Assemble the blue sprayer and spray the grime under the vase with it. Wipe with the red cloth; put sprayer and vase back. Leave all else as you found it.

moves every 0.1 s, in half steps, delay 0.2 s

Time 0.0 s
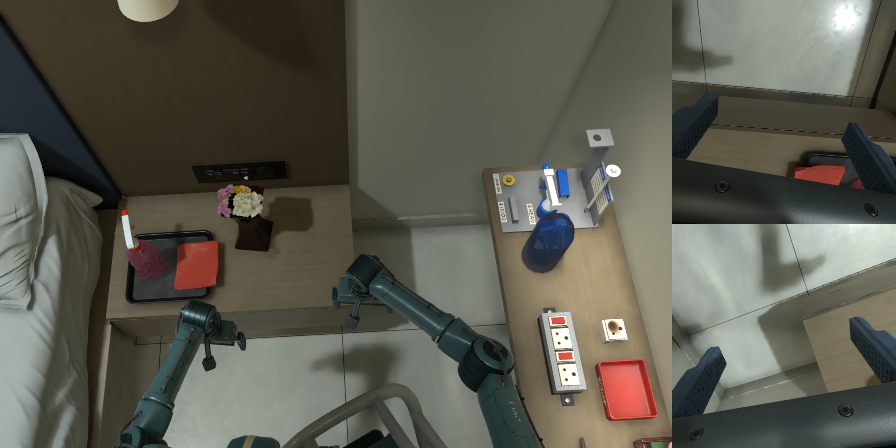C564 R512869375500600500400500510110e567808325 L423889360499600501400499509110e405821288

hold
R500498500 L500498500
R500490500e500490500 L500490500e500490500
R500478500e500478500 L500478500e500478500
R500468500e500468500 L500468500e500468500
R500462500e500462500 L500462500e500462500
R501454501e501458501 L500454500e499456499
R500448500e503456503 L500448500e497454500
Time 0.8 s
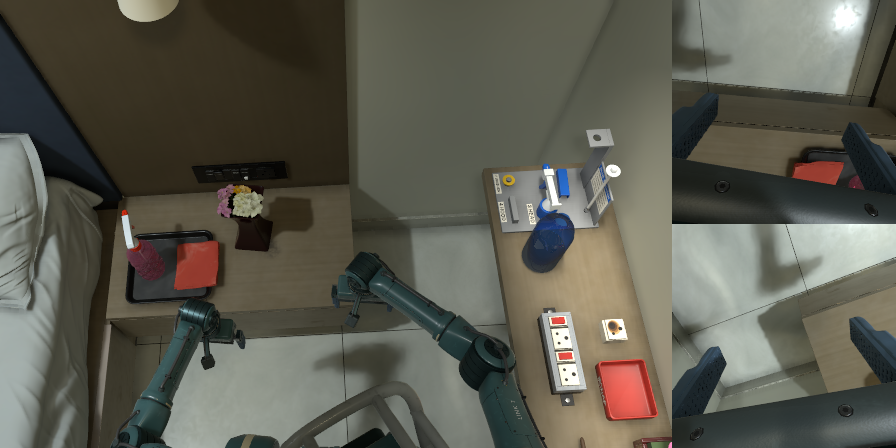C564 R512865375500600500400500510110e567803325 L423885360499600501400499509110e405817288

R500454500e501458501 L500454500e497458500
R500460500e500460500 L500460500e500460500
R500460500e500460500 L500460500e500460500
R500462500e500460500 L500462500e501462499
R500460500e500460500 L500460500e500460500
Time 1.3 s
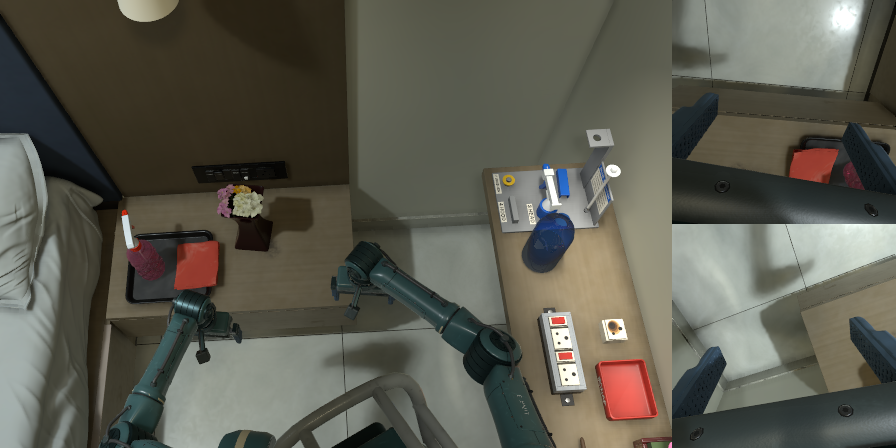C564 R512852375500600500400500510110e568792325 L423872360499600501400499509110e404805288

R500462500e500460500 L500462500e500460500
R500462500e499462499 L500462500e500460500
R500460500e500462500 L500462500e500460500
R499462499e500460500 L500462500e500462500
R500464500e500462500 L500462500e501462499
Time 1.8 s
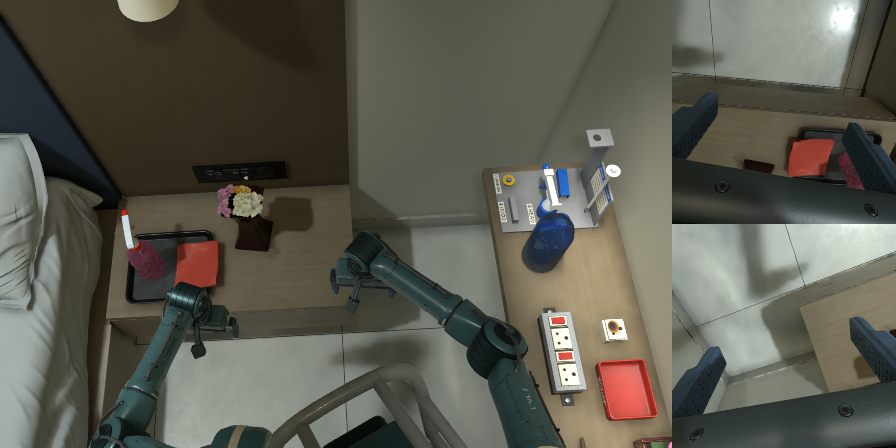C564 R512842375500600500400500510110e568781325 L423861360499600501400499509110e404795288

R500462500e500462500 L500460500e500460500
R500462500e500462500 L500462500e500460500
R500460500e500460500 L500462500e500462500
R500462500e500460500 L500462500e501462499
R500460500e500460500 L500460500e500460500
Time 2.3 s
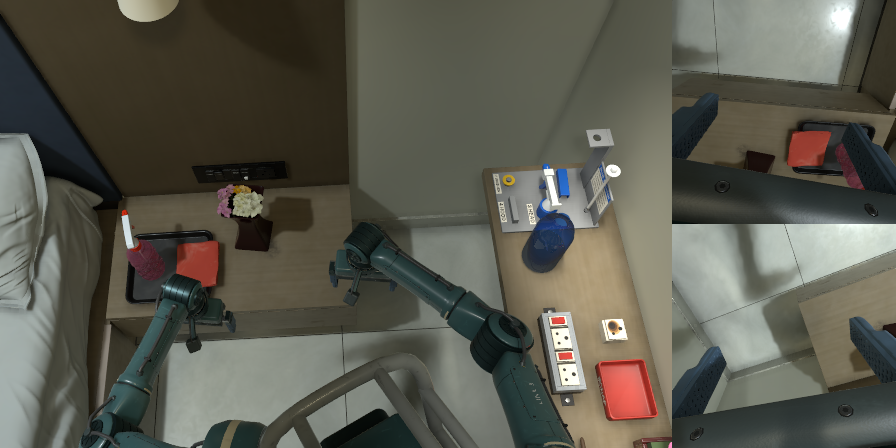C564 R512830375500600500400500510110e568768325 L423850360499600501400499509110e404782288

R500460500e500460500 L500460500e500460500
R500460500e500460500 L500460500e500460500
R500460500e500460500 L500460500e500460500
R500462500e500462500 L500462500e500460500
R500470500e499464499 L500470500e503464500
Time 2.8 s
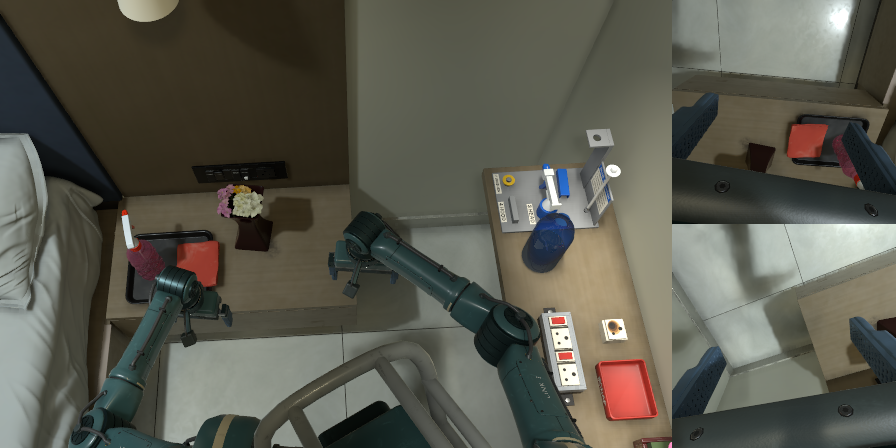C564 R512820375500600500400500510110e568760325 L423840360499600501400499509110e404773288

R500480500e497470497 L500480500e506470500
R500490500 L500490500
hold
R500498500
hold
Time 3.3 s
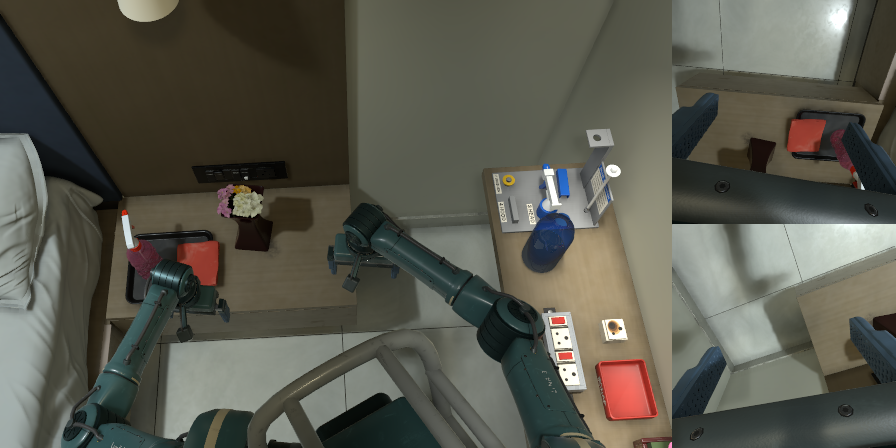C564 R512813375500600500400500510110e567751325 L423833360499600501400499509110e405765288

hold
R506496500503500500500 L504492499501502499500
R528486494514496500500 L528466500504512496500
R551474486525492500500 L554438500508524492500
R565466480533490501500 L569422499511532489500
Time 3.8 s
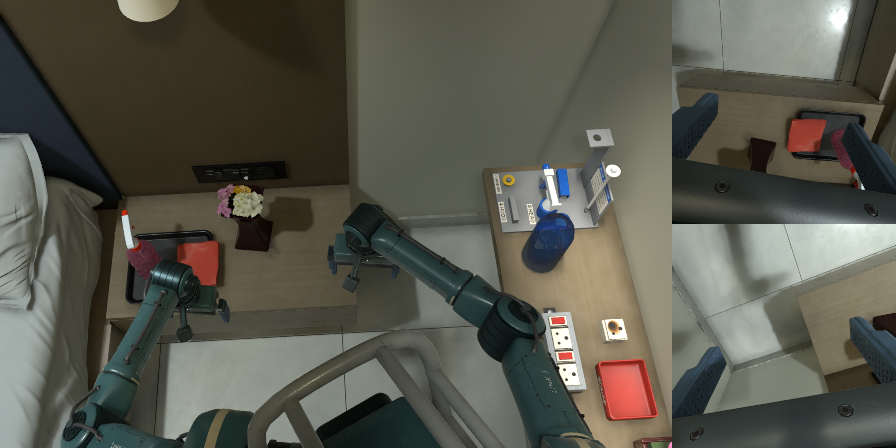C564 R512813375500600500400500509110e568752325 L424832360500600501400500509110e404765288

R568464477534490500500 L575418496511534489500
R566462479535490499500 L574416497513534487500
R566460479537490500500 L575416499513532487500
R566460479537488500500e598488462 L575416499513532487500
R566460479535488499500 L576416497513534487500
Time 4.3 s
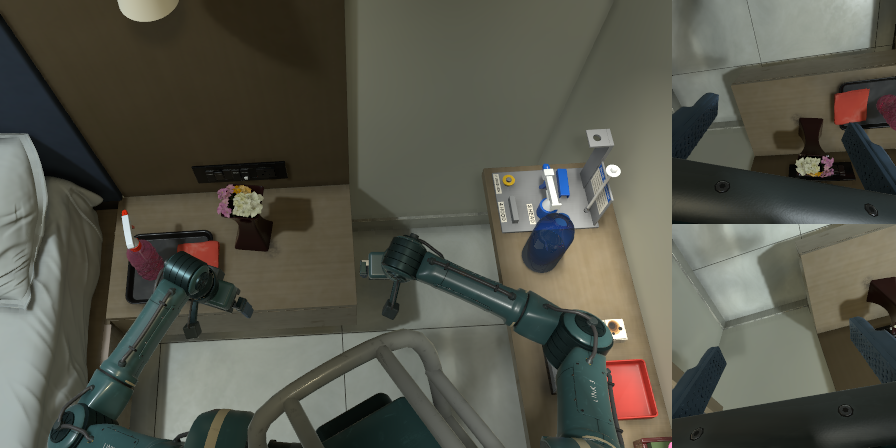C564 R529804370499596529400499501110e596755320 L441813360511599510407506537110e401761288

R555460479535488501500 L575418496511534489500
R542464477535488501500 L575418496510534487500
R524470476535488504500 L575416496511534486500
R504476473535488504500 L575416496513534487500
R484480473535488507500 L575416496513534487500
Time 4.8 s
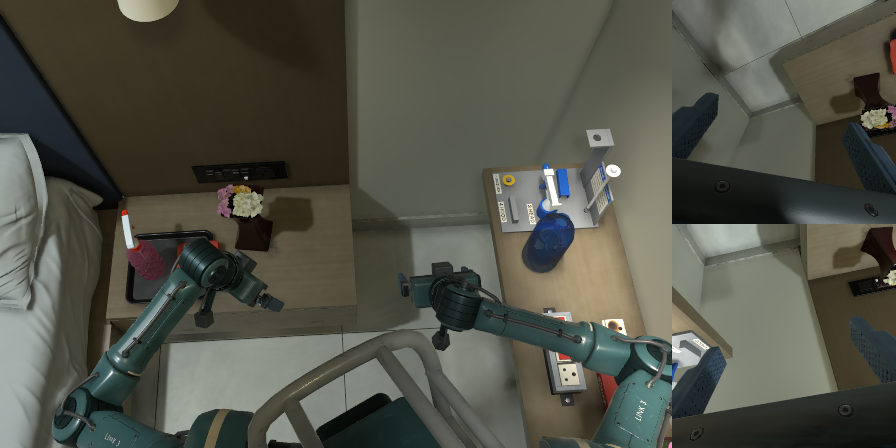C564 R545794365493580560401499489110e620752307 L462790359525595516424510564110e403760295

R469484475535486507500 L575416496511532489500
R459488473535486507500 L575416496511532489500
R455486472535486510500e496528476 L575416496513534487500e535474561
R453486470535486510500e493526476 L575416496513534487500e533468561
R455486469537486508500 L574416494511534486500e538462561
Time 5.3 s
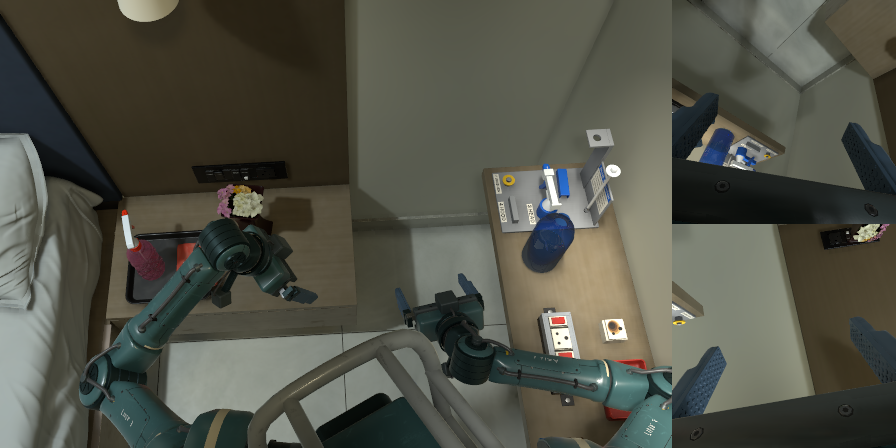C564 R541789357480556581403498476110e625758297 L482767358540590516449508586110e412759309

R455486469537486508500 L575416493511534486500e537456559
R456486470534484508500 L574418494513532487500e545458557
R470490479523488506500 L549444496508522492500
R489496492 L520478497
R497498500503500500500
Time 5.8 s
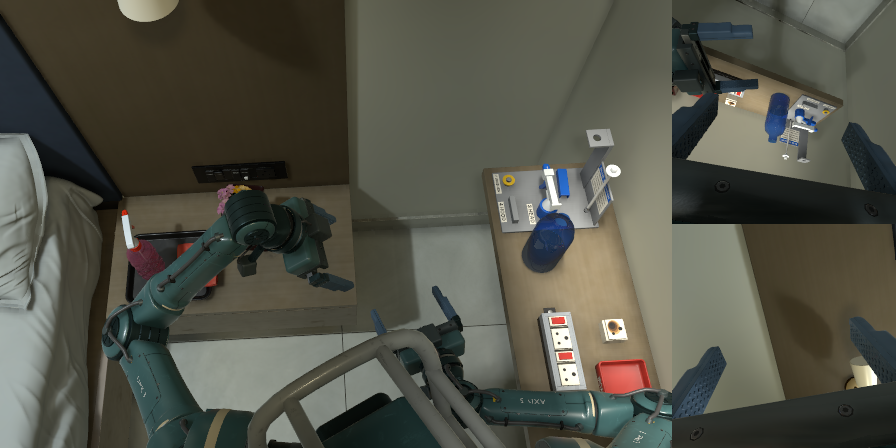C564 R528785349464525590407500463110e622766291 L503744357555583511479501598110e422748326

hold
hold
hold
hold
B501501499
B503504494
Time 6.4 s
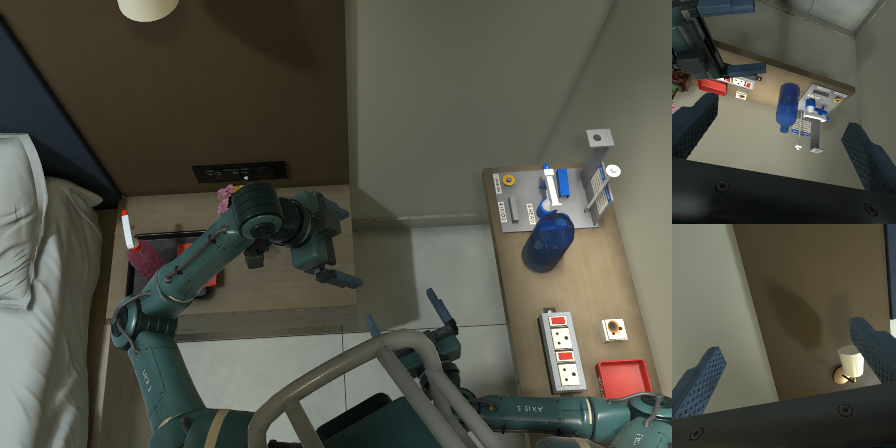C564 R527784348462521590408500461110e622766290 L505741357557582510483500599110e424747327

R500500500 B506510487
B509517479
B513522472
B516526466
B519530462
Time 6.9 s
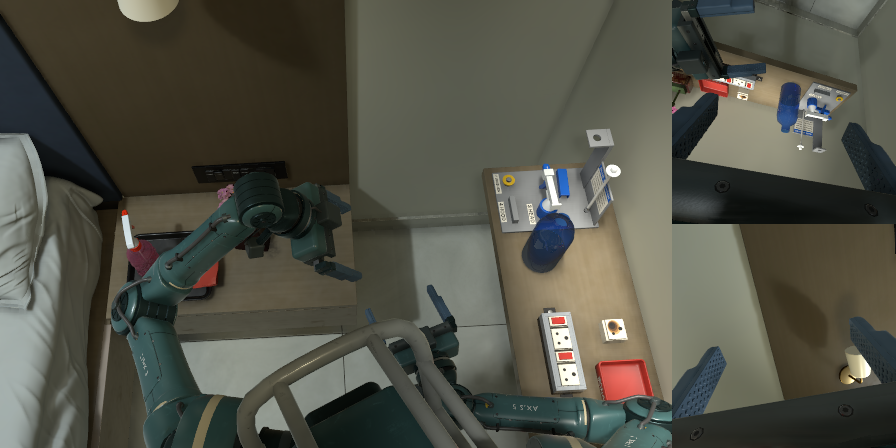C564 R527784350466521592406500466110e620766289 L505741360557582507487500599110e423747333

B521532458
B522534456
B522534455
B521534456
B520532458
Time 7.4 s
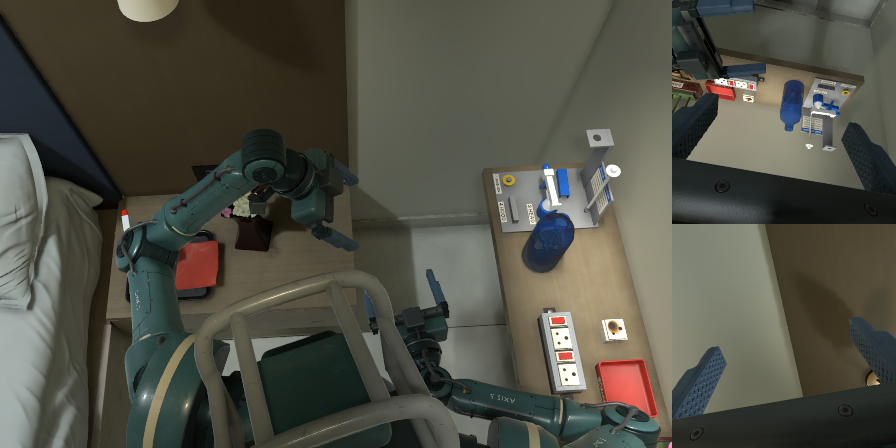C564 R527784361481521596402500480110e610766286 L507741374557582498503500600110e422747359

B519530461
B516526465
B513521471
B510516479
B507511486
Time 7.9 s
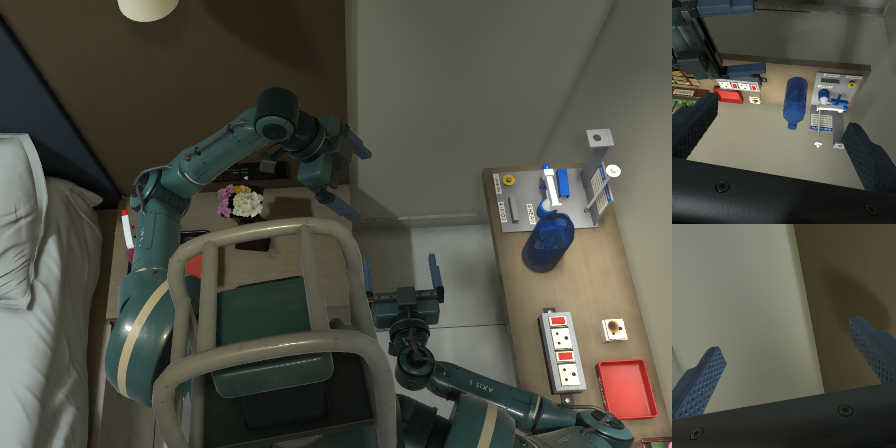C564 R528784370495521598400500495110e599766284 L511741386556582490517500598110e424747384

B503505493
B502501494
B505500486
B510501473
B514501460
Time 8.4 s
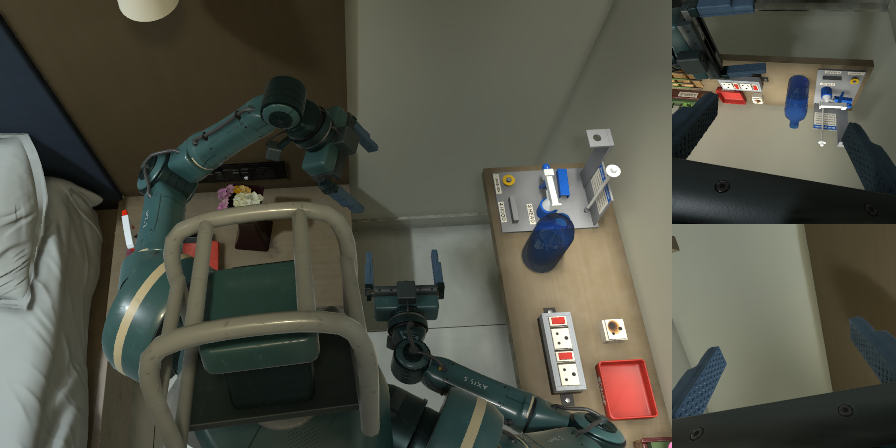C564 R531784372501520598400500500110e596766282 L514741389556582487523500597110e428747394

B518501449
B521501440
B524502433
B526502428
B527501424
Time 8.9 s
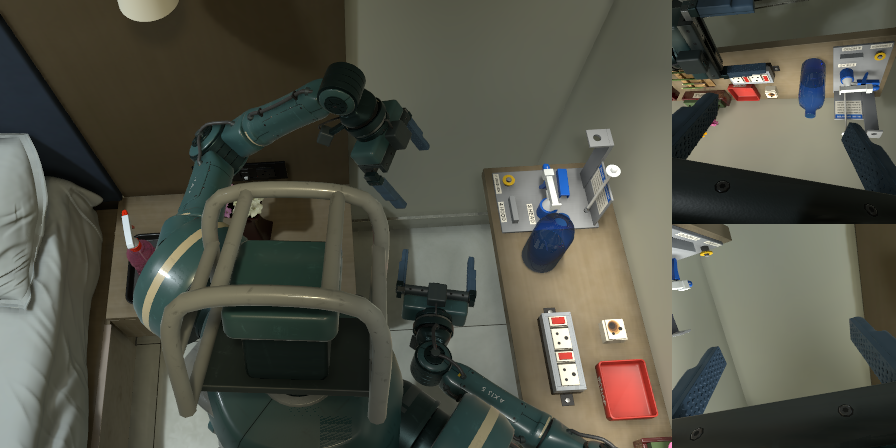C564 R549784370517521596402500518110e597766272 L535741390553582478539500592110e448747407

B527500423
B526500424
B525501428
B524501433
B521501440
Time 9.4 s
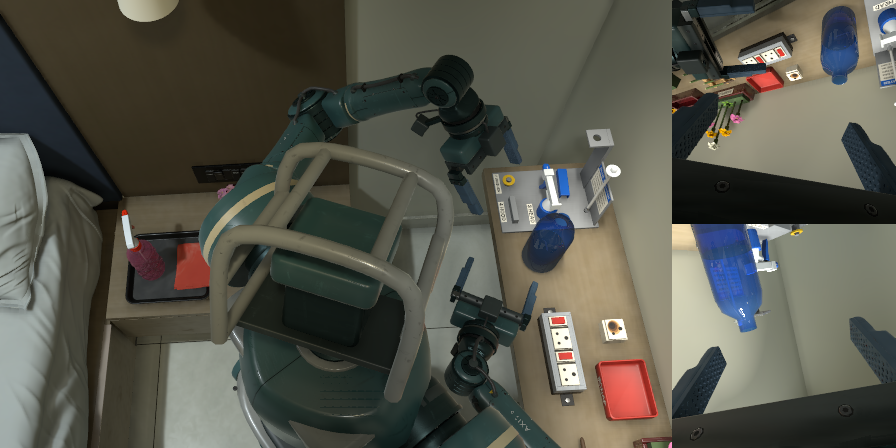C564 R580784359546521586412500547110e595766249 L573741382543582462565500576110e499747426

B518501449
B514501459
B510501471
B506501483
hold
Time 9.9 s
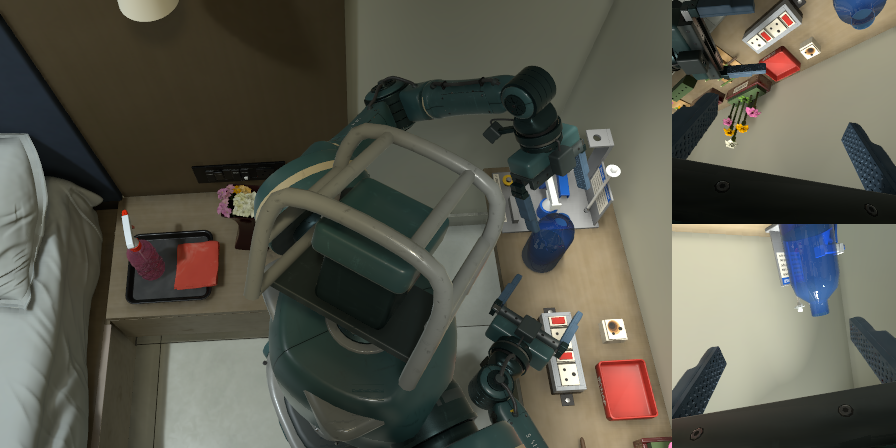C564 R596784349561521577421500562110e591766238 L593741372536582455578500563110e528747429

hold
hold
hold
hold
R492510517500504500500 L507514530506484514500e499482510
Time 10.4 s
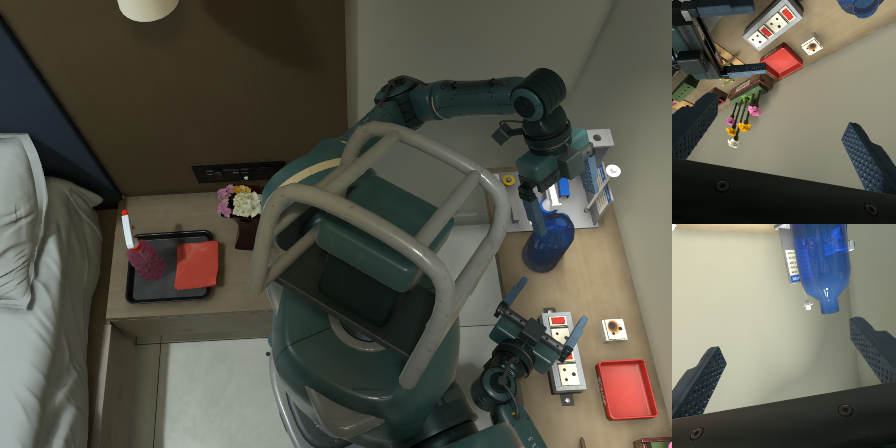C564 R596784348561521576422500563110e591766237 L594741372536582455578500562110e530747429

R482518533500508500500 L514526557513466527500e496458521
R480522540500510500500 L517532571516460533500e496442527
R480522540500512500500 L516530569517460534500e499440524
R479522538500512500500 L514530568516460533500e503442517
R480522537500510500500 L514528568516458533500e506444511
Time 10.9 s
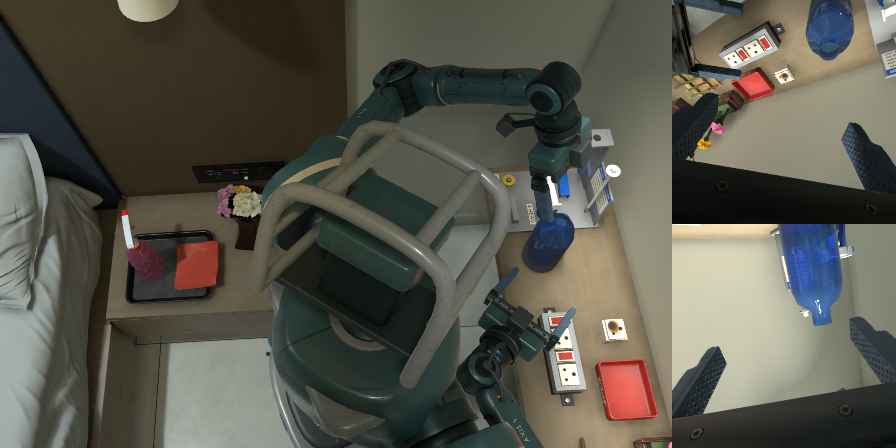C564 R593788355566520572426500567110e588772245 L597747383527591470561508579110e529739433

R480522537500510500500 L514528568516460533500e511444506
R479522538499510501500 L514528568517460531500e518448499
R479522538499510501500 L513528566517460531500e520454494
R479522538501510501500 L511528565516460533500e525456489
R479522538501510501500 L513526564516460533500e533458482
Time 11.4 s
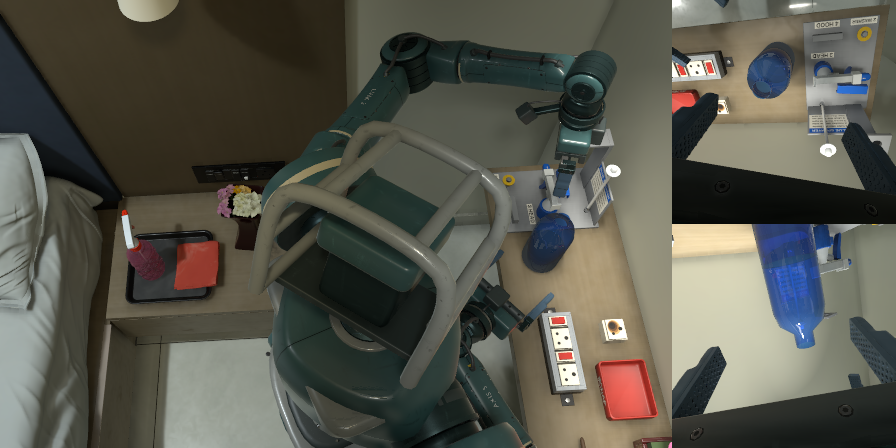C564 R587794365573521565433501574110e581781261 L600755402505599490524509597110e531725436

R482520535500508500500 L514524559516464530500e535464479
R487512521500506500500 L509514537510478518500e523478483
Le510492493
L500498500
R501500499
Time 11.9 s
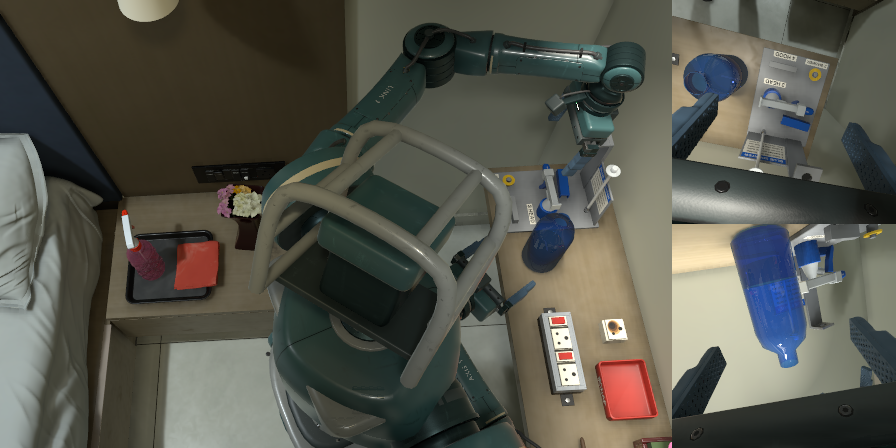C564 R582799373578521560439500579110e572785273 L603760416482598498494500600110e539715431

hold
hold
R521506513500500500488 L545510497501500487460
R541514524 L591520494500500475460
R551516528 L610524491501502470460
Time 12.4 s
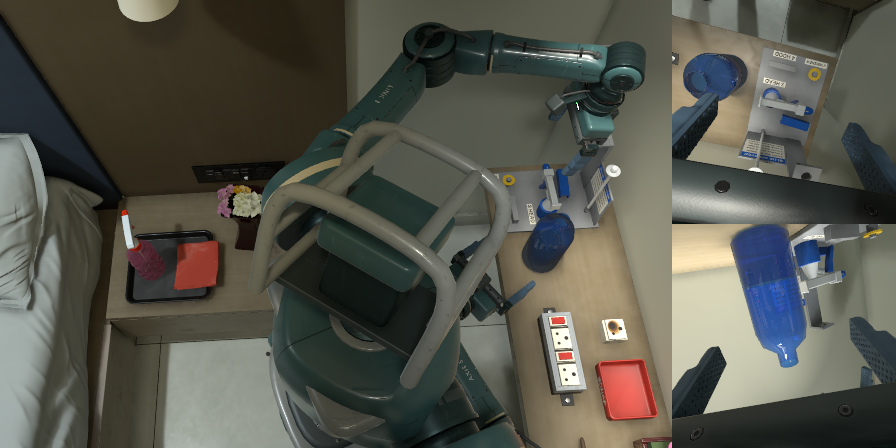C564 R583799373577521560439500579110e572785273 L603760416484599499494500600110e539715431

R550516527e520486517 L606524493501502470460
R548514528 L592526493501502473460
R547516527 L572532496501502479460
R547514527 L544532499501500487466
R545512525 L518530499
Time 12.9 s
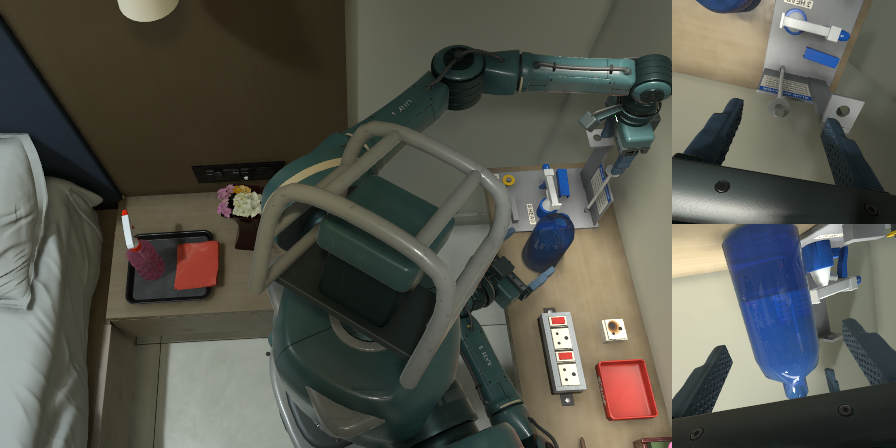C564 R596803381578521560439500579098e576782277 L630767414508600500495500600065e550717422

R537510523 L506530500500500497500
R530510521 L504534501
R525508520 L504542501
R523506517e511488517 L506542500
R516504510e510490510 L504528499
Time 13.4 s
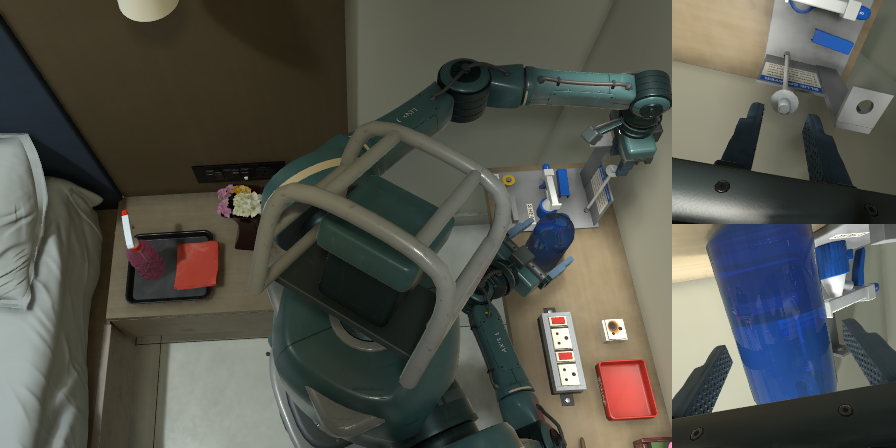C564 R607806388578521560439500579098e578779283 L634776414512599500495500600036e553722418

hold
hold
hold
R500500500500498500470 L499498501500500500464
hold
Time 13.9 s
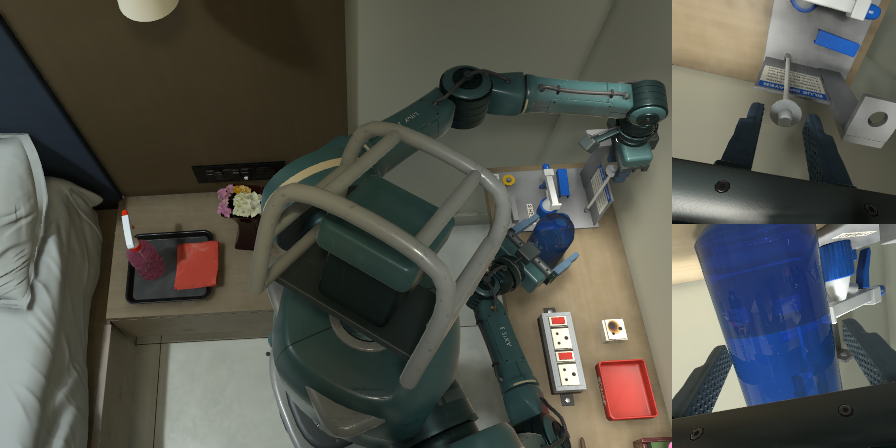C564 R609807390578521560439500579098e579778285 L635781414512599501495500600036e553725417

L500500500
hold
hold
hold
hold
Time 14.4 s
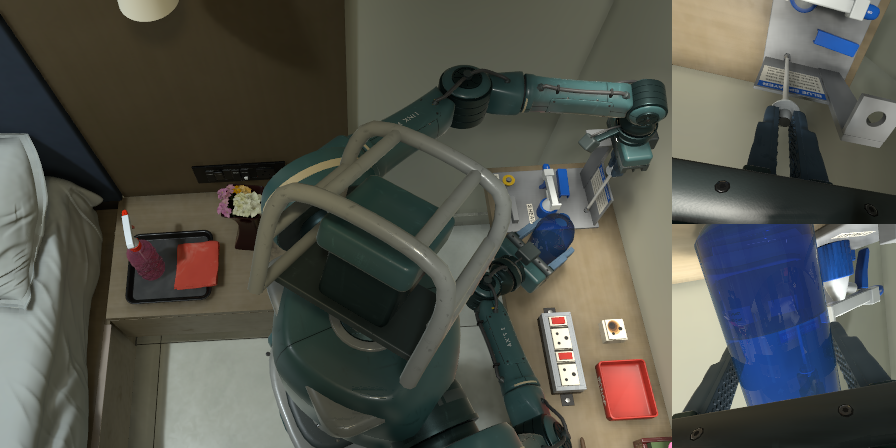C564 R609807390577521560438500579073e579778285 L635781414512599501495500600011e553725417

R500502500500502500495
hold
hold
hold
hold
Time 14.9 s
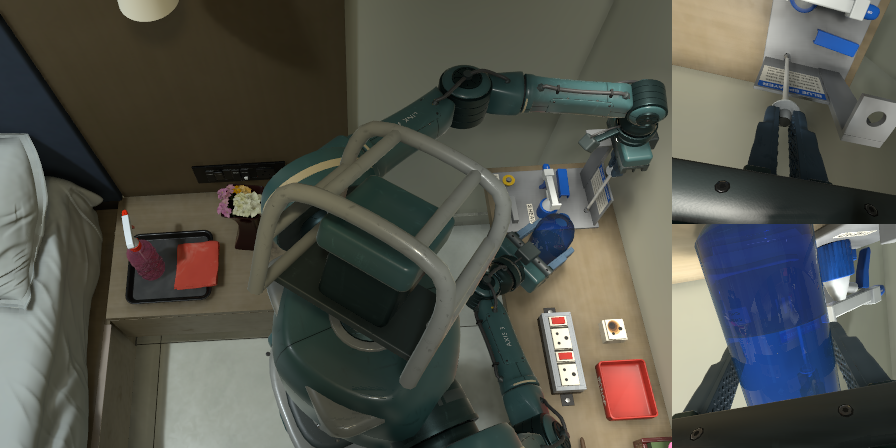C564 R609807390578520560439500579073e579778285 L635781414512599501495500600010e553725417

hold
hold
L499452501e499468507
L497404500
L492382497
L487388493
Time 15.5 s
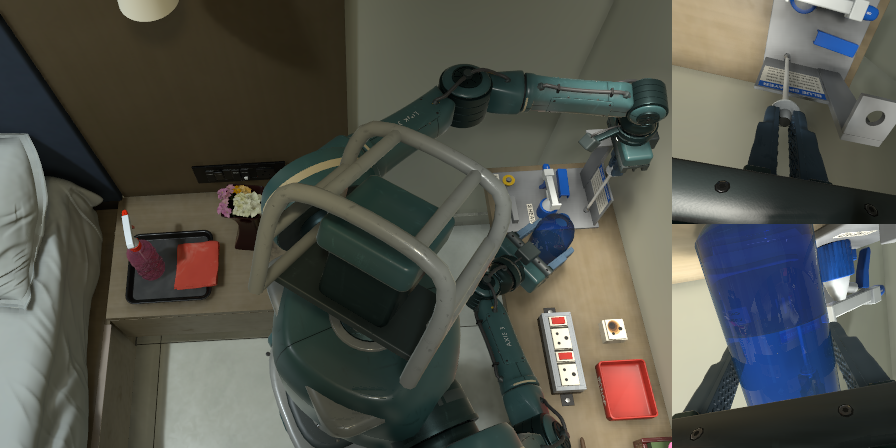C564 R609807390578520560439500579072e579778285 L635777414512599501495500600010e553722418

L477394483
L465402470
L450412456e475460523
L442424445e470464524
L433444436
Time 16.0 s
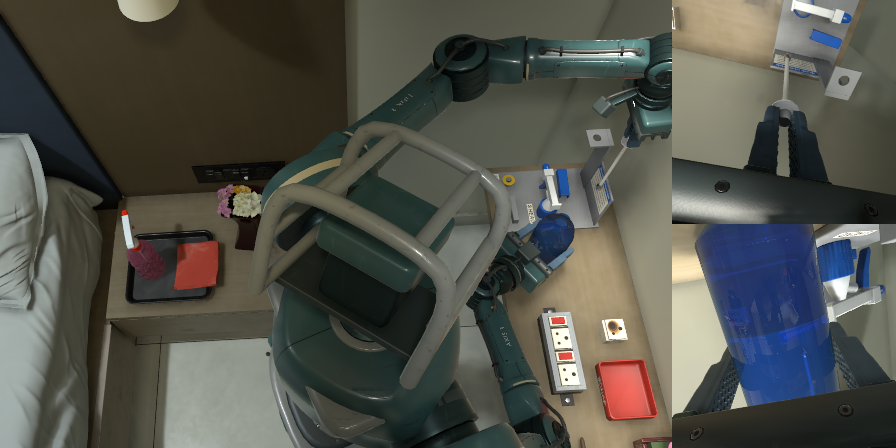C564 R609807390578520560439500579072e579778285 L629747410513599501495500600010e550709421

L428462431
L425484428
L428498431
L453506456
hold
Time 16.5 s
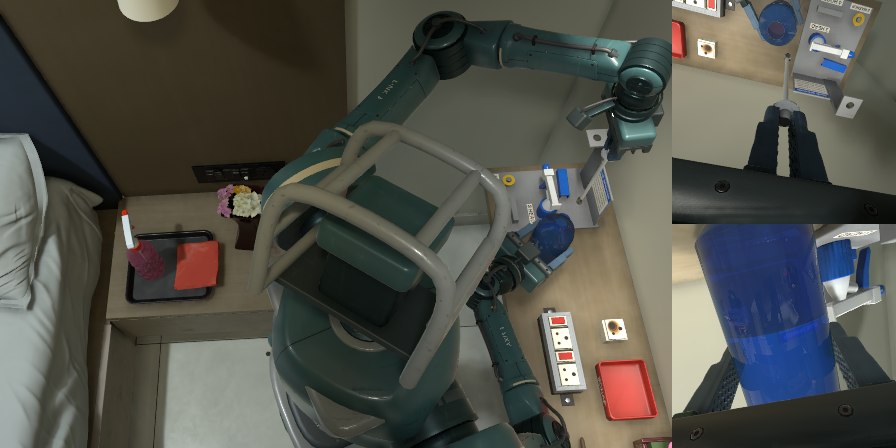C564 R609807390578520560439500579072e579778285 L612733393513599501495500600010e543704427

hold
hold
hold
L500500500
L501512501501500501500
